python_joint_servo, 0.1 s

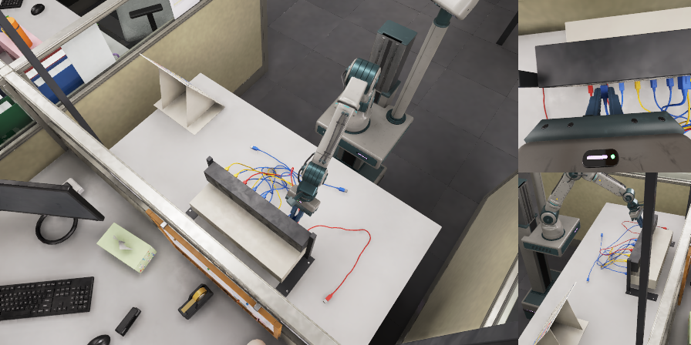R joints -17 27 -7 94 -2 36 14, 661 107 200, 40 0 -92, -2 -100 -1, 13. Torso joints 498. Base. Camera 1088 348 1431, -35 -33 -88, -63 77 -4
arm.servo_j([-0.296, 0.469, -0.123, 1.646, -0.040, 0.624, 0.245])
arm.gripper.move(0.013)
torso.move(0.498)
base.move(0.000, 0.000, 0.000)

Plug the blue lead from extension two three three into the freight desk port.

arm.servo_j([-0.289, 0.487, -0.121, 1.624, -0.037, 0.611, 0.240])
arm.gripper.move(0.000)
